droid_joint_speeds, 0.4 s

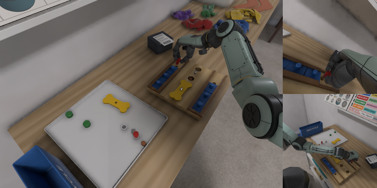R joints 47 43 55 36 -64 -46, 686 -465 83, 20 3 -98, 97 -11 20, 12, tips 19 40 148, 31 72 150, 8 70 149, -13 52 68. Torso joints 609. Base. Camera 362 101 573, 47 -42 -78, -69 -72 -3

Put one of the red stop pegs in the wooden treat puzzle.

[0.00, 0.00, -0.03, 0.01, 0.02, -0.02, 1.00, 0.000, 0.000, 0.000, 0.000, 0.000, 0.000, 0.000, 0.000, 0.000, 0.000, 0.000, 0.000, 0.000, 0.000, 0.000, 0.000]
